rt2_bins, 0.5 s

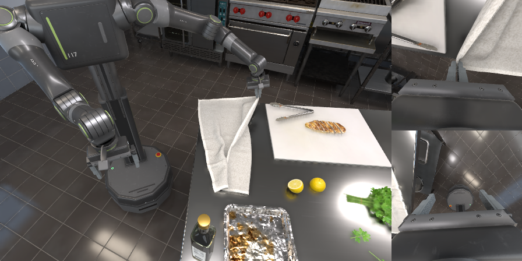R 601 9 227, 0 0 -100, 0 -100 0, 110. L 271 765 71, -1 24 -97, -44 -87 -22, 4. Camera 1060 115 834, -64 23 -73, 35 94 -1

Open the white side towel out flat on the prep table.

0 128 128 128 128 128 128 0 137 145 105 142 119 125 255
